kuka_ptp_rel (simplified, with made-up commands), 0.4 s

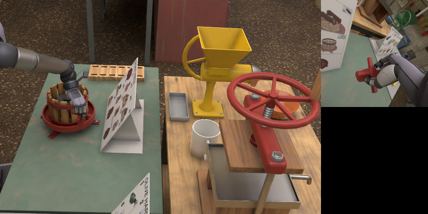R joints 153 58 7 126 67 76 -51, 408 -346 222, 0 -1 -100, 30 -95 1, 15, tips 12 20 104, 13 57 105, 5 38 53, -9 35 47. Torso joints 824. Base. Camera 333 -1617 1225, 25 76 -60, 96 -27 6

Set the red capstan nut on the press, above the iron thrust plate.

PTP_REL {A1 -8.43, A2 -15.83, A3 19.51, A4 3.83, A5 18.65, A6 6.04, A7 17.91}
GRIP(0.5)
